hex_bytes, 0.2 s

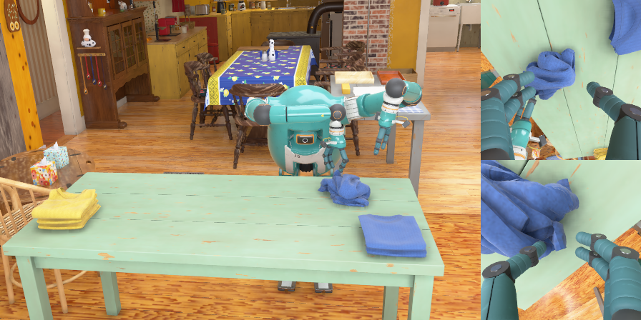R 366 790 1960, 0 100 -1, -59 1 81, 39, tips 0 -28 145, 12 28 147, -12 27 147. L 494 651 1791, -20 98 4, -41 -5 -91, 69, tips 0 44 145, 12 -43 147, -12 -43 147. Base. Camera 1661, -2 35 94, 100 4 0

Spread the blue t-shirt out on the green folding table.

80180187F800800800AF08008008008008008008008008008087E67C27F27C978E71E800800800800800800800800800800800800
